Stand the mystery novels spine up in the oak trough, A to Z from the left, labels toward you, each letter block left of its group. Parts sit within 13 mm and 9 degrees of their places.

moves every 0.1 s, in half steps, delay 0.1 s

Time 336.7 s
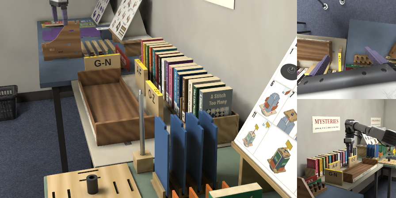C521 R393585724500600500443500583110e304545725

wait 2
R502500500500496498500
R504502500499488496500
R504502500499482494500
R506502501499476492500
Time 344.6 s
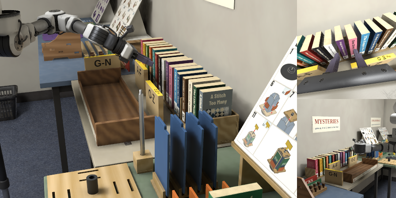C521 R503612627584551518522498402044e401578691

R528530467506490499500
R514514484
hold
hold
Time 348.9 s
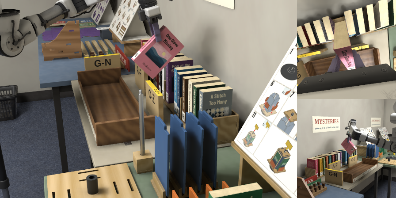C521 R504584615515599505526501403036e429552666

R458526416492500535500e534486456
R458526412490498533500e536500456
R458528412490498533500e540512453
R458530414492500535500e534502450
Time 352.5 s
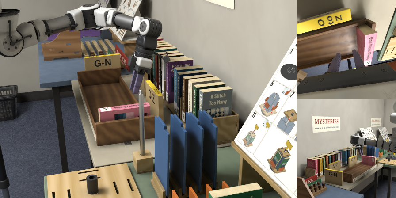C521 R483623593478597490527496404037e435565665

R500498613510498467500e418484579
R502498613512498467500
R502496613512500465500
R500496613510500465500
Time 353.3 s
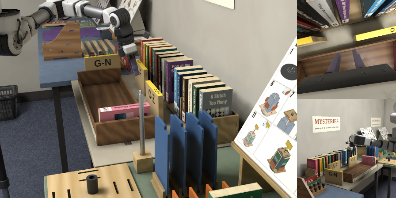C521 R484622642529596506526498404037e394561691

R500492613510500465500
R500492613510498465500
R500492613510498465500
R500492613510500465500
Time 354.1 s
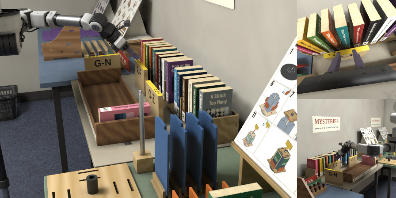C521 R484618691572567519526500403037e353578697

R497490604510498467500
R498492582507500473500e461540489
R497494558506500483500
R498496530503500490500
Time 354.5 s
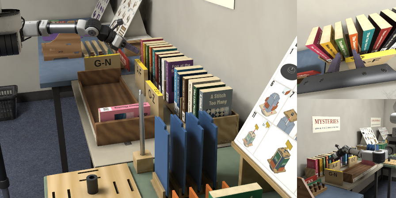C521 R484616709583551523526501403037e344586695

hold
hold
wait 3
R502500498
hold
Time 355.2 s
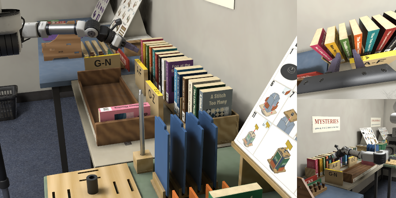C521 R484616710584550523526500403037e344587694

hold
hold
R519514506500498500500
R541528513500496500500
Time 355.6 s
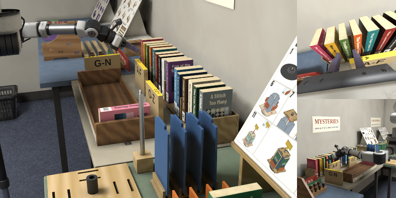C521 R485617710584550523527500404037e346588695

R552536517
R552534517500498500496
R547528514e550514504
R537522511e540508503
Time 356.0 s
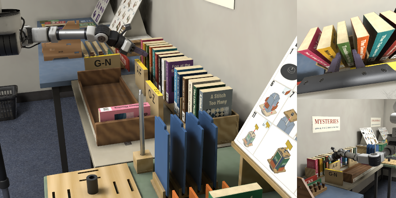C521 R496624713583550524528500404037e357593696

R521514507
hold
hold
R500498500500500500488
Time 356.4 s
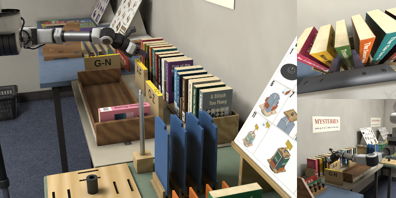C521 R499626714583550525528500404033e360594696

hold
hold
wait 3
R500474500500498502500
R498446500500500504500
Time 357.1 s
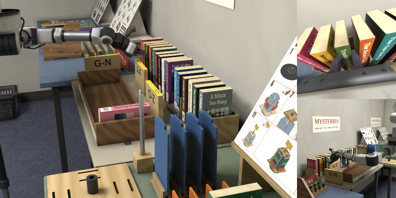C521 R499626714583550525528500404030e360592696

R498416498499500506500
R498398498499500506500e505414507
R500390498499500506500
R498392502499500508500
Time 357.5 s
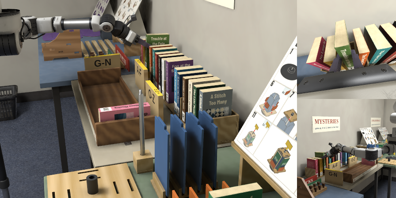C521 R499608714580555524528501404030e362575697

R492400501496500516500
R484412498493500523500
R479434493492500529500
R475458493492500531500
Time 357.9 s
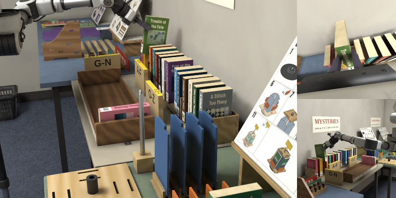C521 R496588713570568521528501404030e366558695

R475470493490500533500
R473472493490498535500
R473472493492498535500
R471472490492500535500
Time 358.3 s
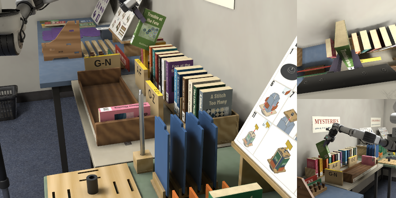C521 R490581711550585515529501404030e374548692

R472478478490500535500e544474485
R475486461490500533500e545494491
R478502433490500531500e539498493
R481516411490500529500
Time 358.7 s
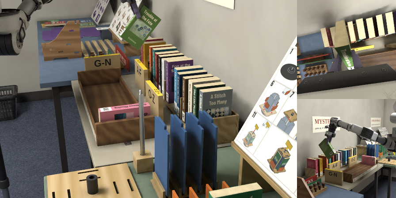C521 R485577705527596508528500404030e383545689

R488526400491500525500
R491532396492500519500
R493536396492500517500
R493534394492500517500
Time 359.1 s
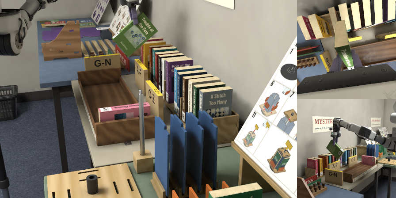C521 R482583683510599501527498404030e389544688

R495534395492500517500
R495532395492502517500
R495532395492502517500
R493532394492502517500
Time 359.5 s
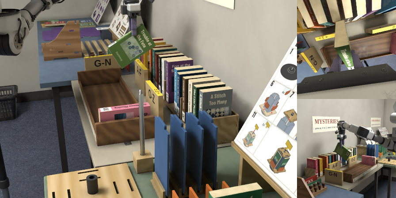C521 R481590660498600495527496404030e397544685

R493530396492502517500
R495530397492500517500
R495530397492500515500
R495528395492502515500
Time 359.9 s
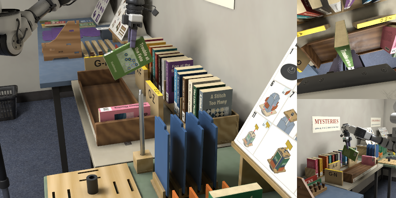C521 R480597637485598490527494404030e408546681

R495528397492502517500
R495528395492502517500
R495530395492502517500
R495530397492504517500
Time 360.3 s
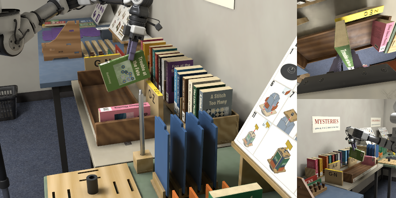C521 R479604615473595485527492404030e421550673

R496534399492502517500
R498538401490502515500e558526451
R501546407490502515500e554532452
R504550416488502515500e550542456
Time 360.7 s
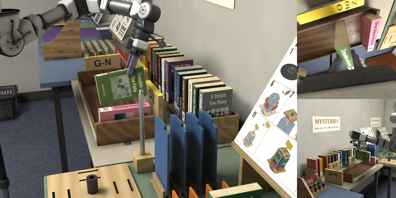C521 R478612593462590479526489404030e434557663

R504544438489502511500
R503534460493502507500
R502514482
R501504494498500502500
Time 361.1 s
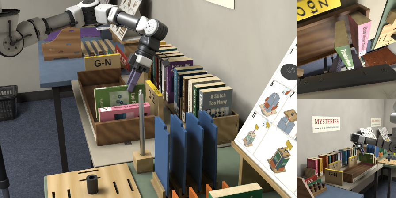C521 R479621581455586475525485404030e440563658

R500498500
hold
hold
hold
hold
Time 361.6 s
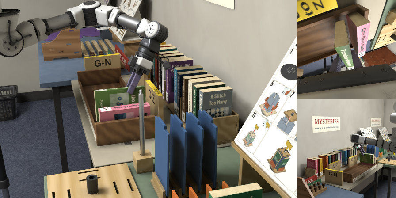C521 R479622581455586474526485405030e440564658

R498496502
hold
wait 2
R505520491
R508540481
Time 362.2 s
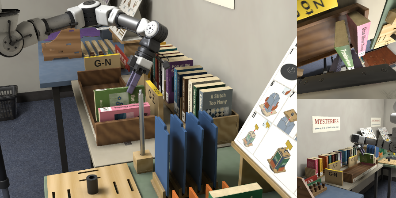C521 R479622581455586474526485405030e440564658

R507546477
R506538483
R503528488498498500500
R501520494498498500510
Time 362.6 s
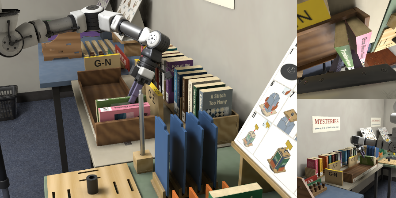C521 R480631577455586474526485405030e443569655

R500510496498500500505
R500506498
hold
hold
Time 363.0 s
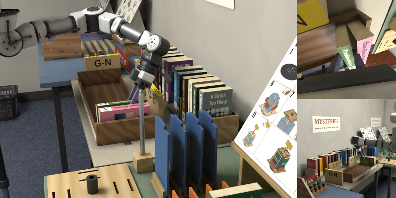C521 R480633576455586474526485405035e443570655

hold
hold
hold
R500478504
R499456510500500500507
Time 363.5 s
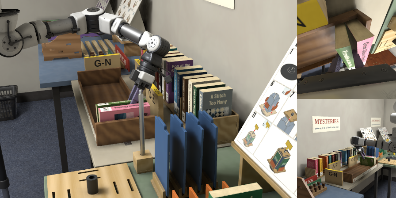C521 R480633576455585474526484405035e442569655

R502450518503500494500
R505460529506498487500
R511476542509496477500
R515492554512494469500
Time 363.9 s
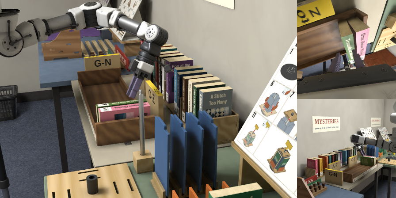C521 R481624581462589475526485405042e438561660

R517500560514494465500
R517500560515496464500
R519498561515496464500
R519498561515496464500
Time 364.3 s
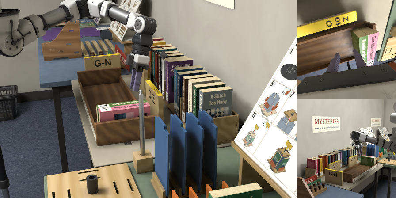C521 R485623594487598484526488404042e428553668

R519498561515496464500e451476534
R519498561515496464500e453500541
R519496561515496464500e451500538
R519494561513496463500e450490532
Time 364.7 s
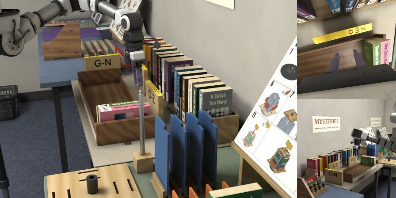C521 R489622607514599495526491404042e418550676

R519494561515498464500e451504534
R519494561515498464500e453518537
R519494561515498464500e452512532
R519492561515496464500
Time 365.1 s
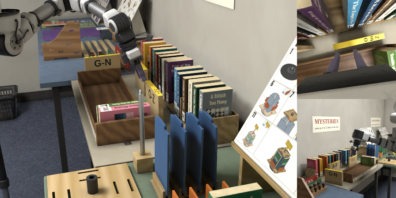C521 R493621620541591505526494404042e407551683

R517492560515498464500
R517492560513498463500
R517492560513498463500
R517488560515498464500
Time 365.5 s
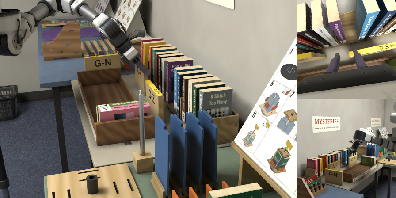C521 R497619633563576514526496404042e397554689

R517488559515500464500
R515488554514500465500
R511492544511500473500e468536516
R508494531506500481500e474522511
